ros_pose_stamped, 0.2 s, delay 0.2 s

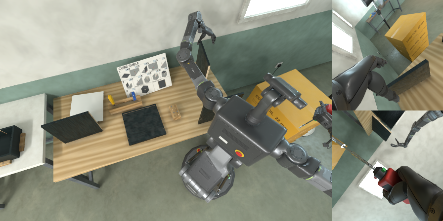R 445 -246 1179, 97 26 1, -26 97 0, 0, tips 16 33 121, 19 53 123, 5 39 115, -12 47 120, -28 92 108. L 442 598 1154, 0 0 -100, -77 64 0, 96, tips 15 12 123, 21 -106 124, 4 -106 125, -13 -107 122, -28 -104 102. Base. Camera -545 -1 2033, 35 38 -86, 71 -70 -2
right_pose: {position: {x: 0.4451, y: -0.2461, z: 1.1792}, orientation: {x: -0.091, y: 0.699, z: 0.094, w: 0.703}}
right_gripper: {position: 0.0000}
right_thumb: {thumb_x: 0.0159, thumb_y: 0.0335, thumb_z: 0.1210}
right_index: {index_x: 0.0190, index_y: 0.0529, index_z: 0.1231}
right_middle: {middle_x: 0.0050, middle_y: 0.0395, middle_z: 0.1145}
right_ring: {ring_x: -0.0121, ring_y: 0.0471, ring_z: 0.1197}
right_little: {little_x: -0.0279, little_y: 0.0917, little_z: 0.1084}
left_pose: {position: {x: 0.4422, y: 0.5980, z: 1.1536}, orientation: {x: -0.425, y: 0.905, z: 0.000, w: 0.002}}
left_gripper: {position: 0.0960}
left_thumb: {thumb_x: 0.0152, thumb_y: 0.0121, thumb_z: 0.1230}
left_index: {index_x: 0.0209, index_y: -0.1059, index_z: 0.1242}
left_middle: {middle_x: 0.0039, middle_y: -0.1061, middle_z: 0.1250}
left_ring: {ring_x: -0.0126, ring_y: -0.1067, ring_z: 0.1217}
left_little: {little_x: -0.0282, little_y: -0.1041, little_z: 0.1024}
base: {forward: 0.0000, left: 0.0000, turn_left: 0.000}

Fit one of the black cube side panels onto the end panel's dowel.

right_pose: {position: {x: 0.4485, y: -0.2417, z: 1.1789}, orientation: {x: -0.092, y: 0.702, z: 0.093, w: 0.701}}
right_thumb: {thumb_x: 0.0160, thumb_y: 0.0624, thumb_z: 0.1090}
right_index: {index_x: 0.0191, index_y: 0.0350, index_z: 0.1155}
right_middle: {middle_x: 0.0050, middle_y: 0.0366, middle_z: 0.1124}
right_ring: {ring_x: -0.0107, ring_y: 0.0426, ring_z: 0.1174}
right_little: {little_x: -0.0276, little_y: 0.0925, little_z: 0.1080}
left_pose: {position: {x: 0.4456, y: 0.6015, z: 1.1501}, orientation: {x: -0.425, y: 0.905, z: -0.001, w: 0.000}}
left_gripper: {position: 0.0954}
left_thumb: {thumb_x: 0.0151, thumb_y: 0.0116, thumb_z: 0.1232}
left_index: {index_x: 0.0215, index_y: -0.1058, index_z: 0.1240}
left_middle: {middle_x: 0.0038, middle_y: -0.1063, middle_z: 0.1250}
left_ring: {ring_x: -0.0126, ring_y: -0.1073, ring_z: 0.1217}
left_little: {little_x: -0.0281, little_y: -0.1043, little_z: 0.1025}
base: {forward: 0.0006, left: 0.0006, turn_left: 0.000}
